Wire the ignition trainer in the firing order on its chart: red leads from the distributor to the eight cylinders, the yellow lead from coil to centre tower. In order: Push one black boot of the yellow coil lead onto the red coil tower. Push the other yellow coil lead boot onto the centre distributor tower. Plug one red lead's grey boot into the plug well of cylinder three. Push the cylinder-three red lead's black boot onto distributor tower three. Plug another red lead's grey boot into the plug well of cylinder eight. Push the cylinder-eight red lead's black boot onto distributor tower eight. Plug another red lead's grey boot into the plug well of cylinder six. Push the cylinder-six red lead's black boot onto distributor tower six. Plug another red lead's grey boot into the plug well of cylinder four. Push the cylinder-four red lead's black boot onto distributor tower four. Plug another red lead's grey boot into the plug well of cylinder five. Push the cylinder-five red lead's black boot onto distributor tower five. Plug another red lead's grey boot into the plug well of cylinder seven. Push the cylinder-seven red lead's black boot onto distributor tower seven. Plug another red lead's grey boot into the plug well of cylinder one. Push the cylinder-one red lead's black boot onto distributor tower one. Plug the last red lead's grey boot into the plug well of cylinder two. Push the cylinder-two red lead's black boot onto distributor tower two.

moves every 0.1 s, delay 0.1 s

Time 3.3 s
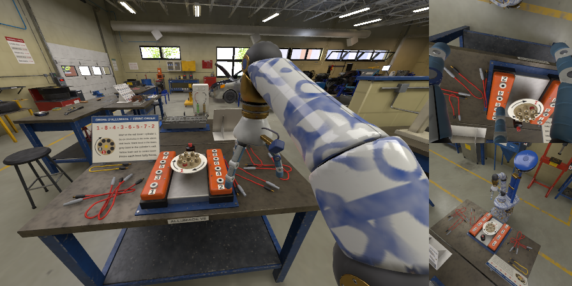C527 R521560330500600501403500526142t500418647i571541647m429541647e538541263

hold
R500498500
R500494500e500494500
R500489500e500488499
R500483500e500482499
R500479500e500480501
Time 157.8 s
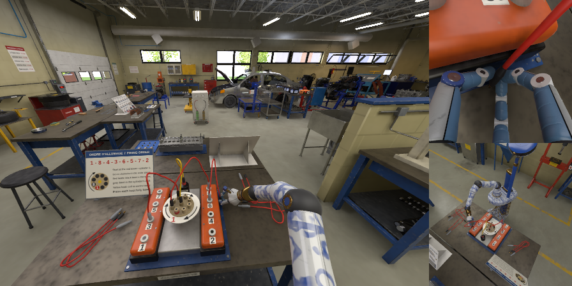C527 R510678408434564540559511580007t500483645i507505642m493505642e561586320

R511459491504500497500t500519489i500490498m502488496
R511452489505500496500m501488496
R511449487505499495500t500522486i498488496m504486494e493459471
R510449486505499494500t500525484i495487494m507485492
R509448484506500494500t500527482i493485492m509483490
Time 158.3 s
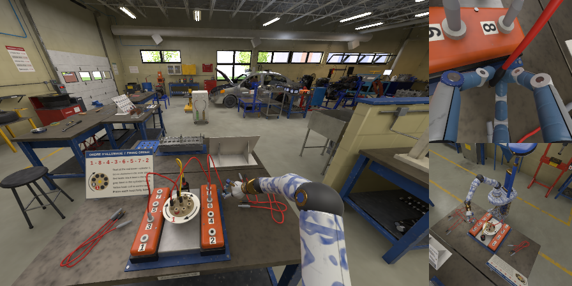C527 R515656403439565545559500581007t500483644i507505642m493505642e560566307

R509449481507500494500t500525484
R508450478507500493500t500523485m508483490
R505451476507500493500i494485493m507483491
R501452474507500493500
R497454471507499494500i495486493m506483491
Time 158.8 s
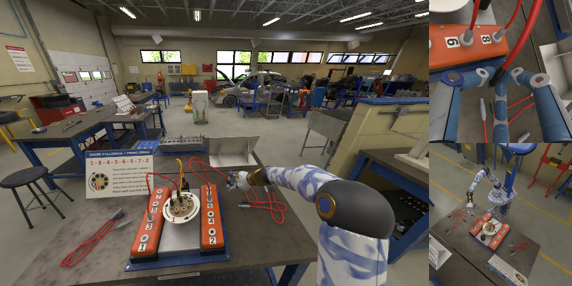C527 R519630392447566554559482579006t500483644i506504642m493505642e554549285

R491458469506498497500
R482465470505497502500i496486494m506483492
R471476474503495510500
R461489480501494516500t500524484i498486494m505483492
R455502491499493519500
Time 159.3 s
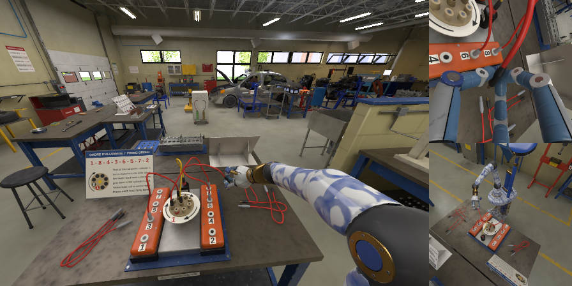C527 R509612377442558557556477580006t500483644i507504642m493504642e548542268

R452512501498493520500
R453519509498493519500
R454522513498494516500t500525484i498486495m504484493
R454524516499495513500
R455527518499495511500
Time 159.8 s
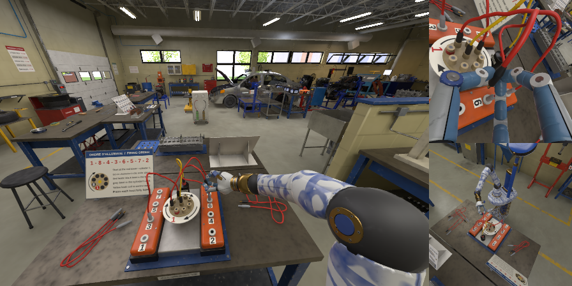C527 R484619379421539547550497586006t500483644i507504642m493504642e552550288

R457528519500495508500
R459528519501496506500
R463528517502497503500
R471526514501498502500
R482524509
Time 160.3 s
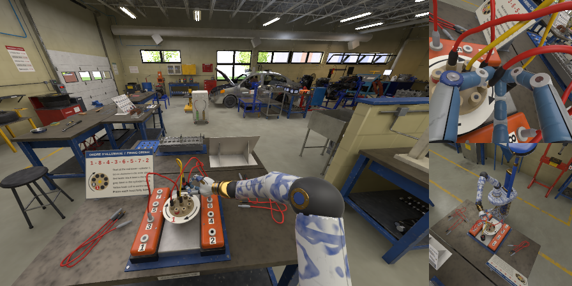C527 R463633388414529541543502590006t500483644i507504642m493504642e550567309

R492519505501500500500
R497510502i500487496m503485494
Rt500518490i504491499m498489498
hold
Rm499489497
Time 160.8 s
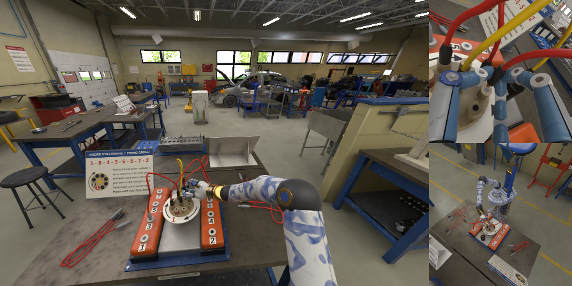C527 R459639390413528541543501590008t500481645i507505642m492504642e549570313

Rt500523487
hold
R500500500500500499500
R500501500500500495500t500522488i503488499
R500502501500500491500
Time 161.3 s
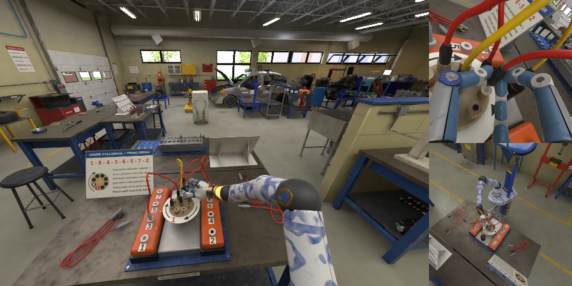C527 R459640390414530541543501590010t500481645i507506642m492506642e548570312

R500501501500500492500
Rt500524486i500486496m502485495
Rt500522488i503488498m500487497
Rt500521489
Ri503488497
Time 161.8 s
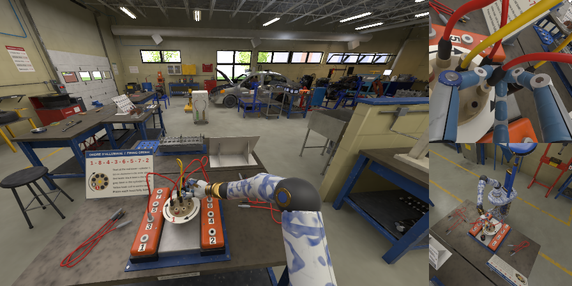C527 R460640391416537541543497590010t500480645i507506643m492506643e547568311

Rt500522487
R501502500t500523487
R501505499500500501500
R501506499500500502500
R500507500
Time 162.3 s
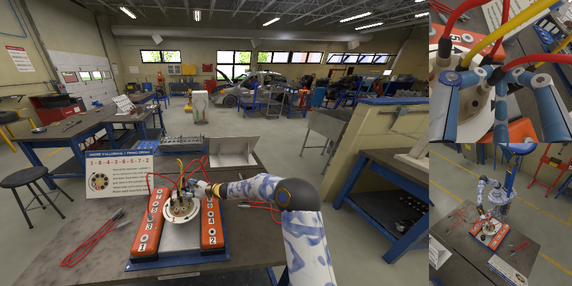C527 R460642391416536541543498590011t500480645i507506642m492506643e547569312

R500505500
hold
R500500499
hold
hold
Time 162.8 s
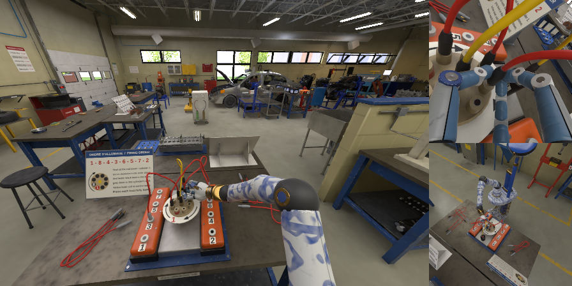C527 R460643391416535541543498590011t500480645i507506642m492506643e547570312

R500503500
R501507501
R501510501t500525486i502487497m501485495
R501513502t500526484i499485495m503484493
R502511501t500527483i496483493m505482491
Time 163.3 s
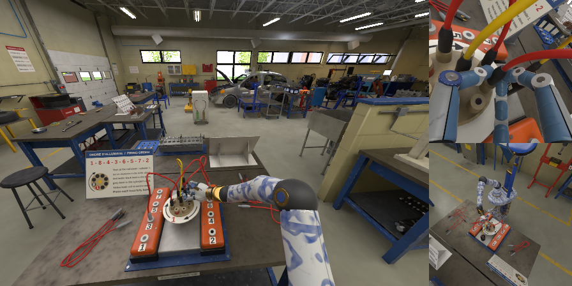C527 R460645391416535541543498590010t500480645i508506643m493506643e547571314

R502509501i494483493
Rt500528483i495483493
Rm503482493
Rt500527484i496485494m504483494
Rt500514494i497495498m503494498
R501504501t500499500i500499500m500500499
R501503501i501500500m499500500
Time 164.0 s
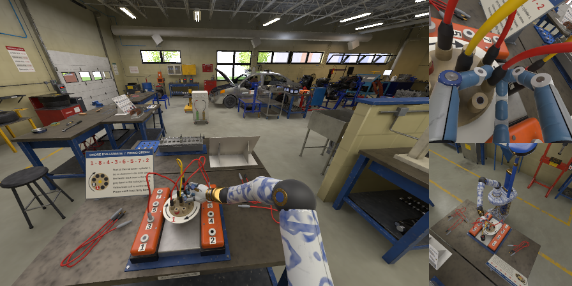C527 R460647391415534541543498590010t500480645i508506643m494507642e547573315

R501502501t500499500i501500500m498500500
R500500500
R500499499
R500498499t500501499
R500497499t500502499
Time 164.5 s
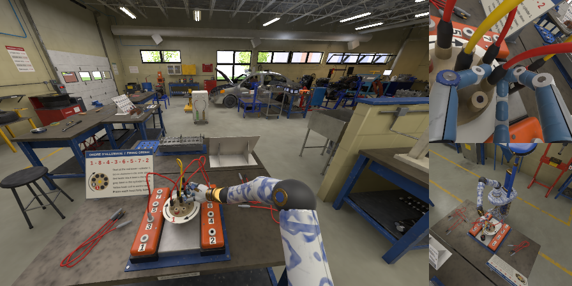C527 R460647391416535541543498590014t500477646i509508643m493508642e547572314

R503496497i501498499m499499500
R508493495500500501500
R514488493m500498499
R519482490t500502499i500497499
R523477489t500500501i504501501m496502501
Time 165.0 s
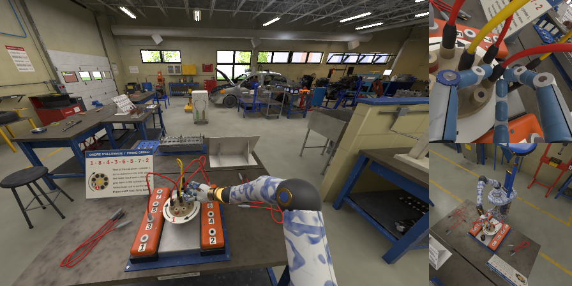C527 R464643389416534541543498590013t500479645i510506642m492506642e550567310

R524475489i506504503m492504503
R524475489i507505503m491504504
R524475488t500499501i506504503
R518481491i504502502m495502502
R509491496
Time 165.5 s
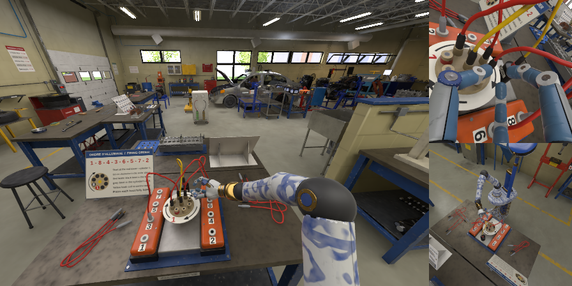C527 R476630383416535542544498590025t500478646i517510646m483510645e554557298

hold
hold
hold
Rt500496502i504502502m496502502
Rt500481505i517510505m483510505
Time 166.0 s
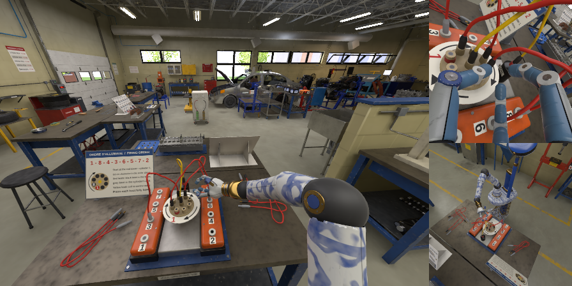C527 R477629382416535541543498590029t500477647i519511647m480512646e554557298

Rt500461505i536520505m465520505
Rt500451499i545526499m456525499
Rt500459495i537521495m463521495
hold
hold
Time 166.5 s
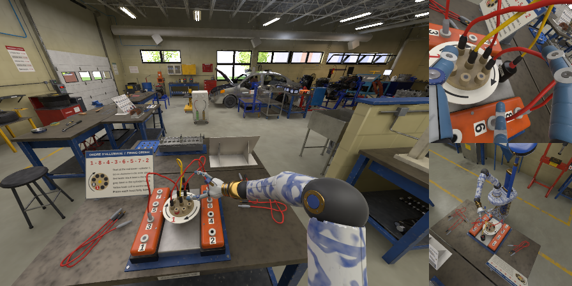C527 R477629382416535541543498590141t500420648i568539648m432539648e554557298

hold
hold
R524492490497504497500t500507500i498499500m503498500
R549486480493509494500t500513500i493496500m508495500
R562485476488513494500i490495499m511494500
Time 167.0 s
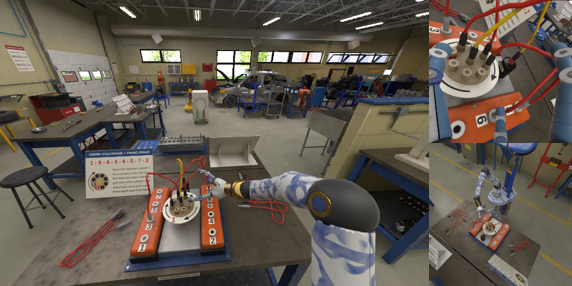C527 R487627378420540545549500587138t500425647i568539647m433539647e554551289

R563490480484515496500t500508499i491495499m510495500
R564497485480518497500t500505499i491495499m510495499
R565502487477520499500t500505500i490494500m510494500
R562506490475522501500t500505500i489494500m510494500
R561510492474523502500t500506500i489494500m511493500
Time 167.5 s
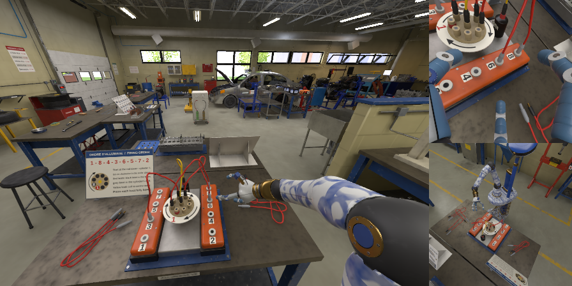C527 R520626371437559550574526562106t500436647i552530646m449530647e552544272

R559513495474524503500t500507500i489494500m510494500
R555515497474524503500t500508500i489494500m510494500
R553519498474525502500t500508500i489494496m511494495
R551520499475526502500t500509500i490494492m510494492
R549522500476527501500t500509500i490493488m511494488
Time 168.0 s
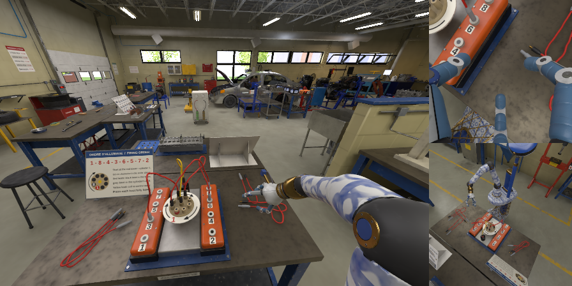C527 R549635369454578543588548508073t500448647i535521643m465520642e556545276

R547524502477527499500t500509499i490494490m510494490
R545526503477527498500t500511493i490494494m509495494
R544527503478528497500t500512489i491495497m509495497
R543530504479528495500t500512488i494497499m505497499
R540532504480528493500t500511492i495497500m505497500
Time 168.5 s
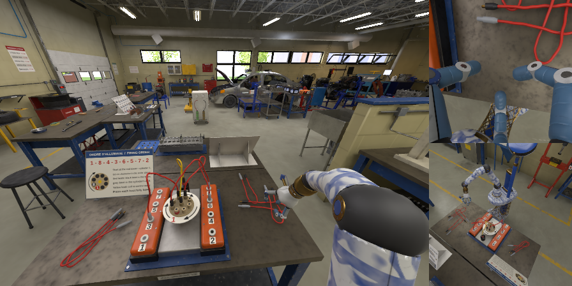C527 R573649370473593527577537449040t500466637i521512633m479512633e559552289

R538536505481529491500t500509496i496497500m504497500
R535539506482529489500t500507499i496498500m504498500
R530546506483526488500t500505500
R524549505485521488500t500504500
R514533502491513492500t500502500
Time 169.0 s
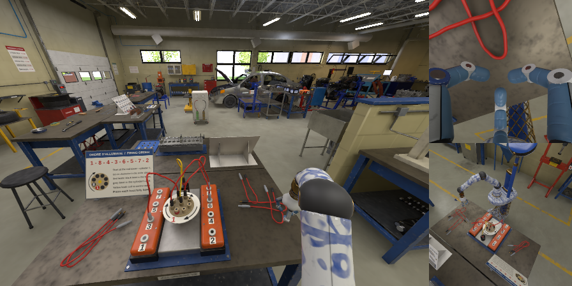C527 R591671372497600503547504412026t500476633i517510633m483510633e556568309

R505513500t500504498i495497497m504497497
Rt500502500i500499500m500499500
R500500500t500502499i498498499m503498499
Rt500505498i495497497m506497497
Rt500502500i502501501m499501501
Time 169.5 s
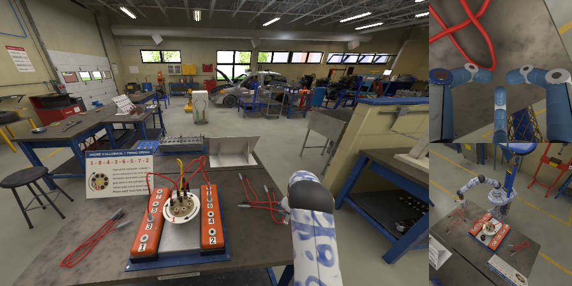C527 R592674372500600500543500410020t500480632i515508632m485508632e555571312

R500502500500496500500
R499506501500488500500
R499509502500483500500t500499501
R498510502500481500500
R498510502500481500500
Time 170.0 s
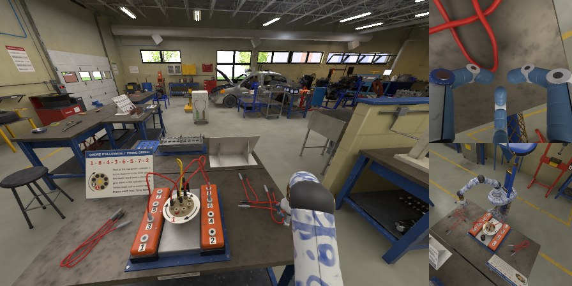C527 R592677372500600500561500421021t500481632i516509633m484509632e557572313

R498510501500481500500
R499509501500481500500
R499509501500481500500
R499511501500485500500
R499513501500490500500
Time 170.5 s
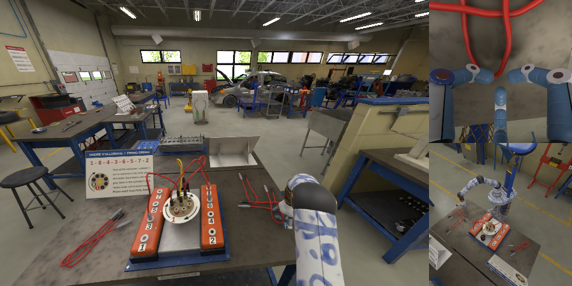C527 R591682373500600500583500445022t500481633i517509633m484509632e560575314

R499514500500495500500
R500515500500498500500
R500513500
R500506500
hold
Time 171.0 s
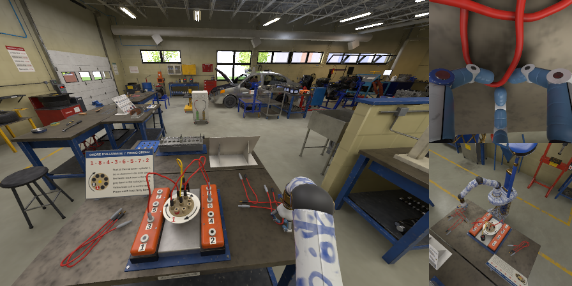C527 R591688374500600500586500449021t500481632i516509632m484509632e561577316

hold
Rt500505501i496498500m504498500
hold
Ri496498500m504498500
Rt500499500i496497500m504497500
Ri495497500m504497500
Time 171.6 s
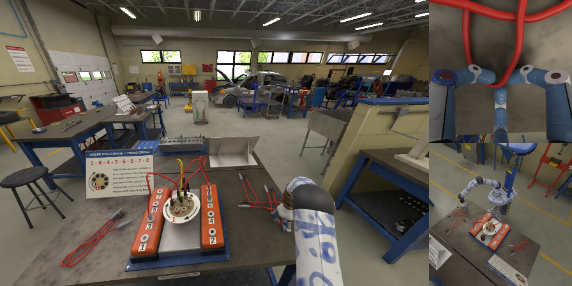C527 R590688374499600500586501449016t500484633i514509633m487507633e561577316

Ri499499500m505497500
Rm505498500
Ri498500499m502500499
Rt500503498i495498497m504499497
Rt500505497i493497496m505498496
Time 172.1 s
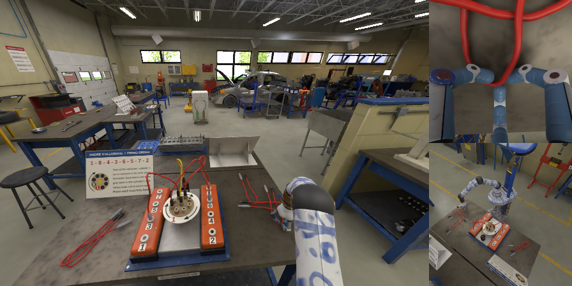C527 R591688374500600500586500449015t500482633i514507633m489505633e561577316

hold
hold
Rt500503499
hold
hold
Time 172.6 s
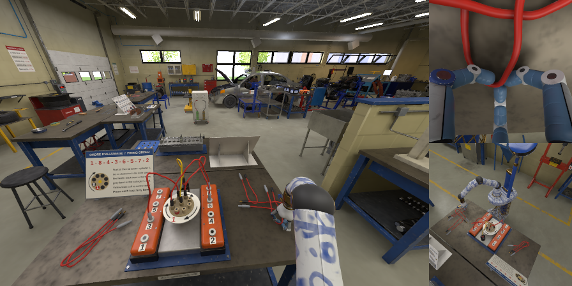C527 R590688374499600500586501449010t500483631i511506631m491504631e561577316

R501497499
R501492499i497499499
R500488500t500503499
R500484500t500503499
R500478501i497498499m503499499
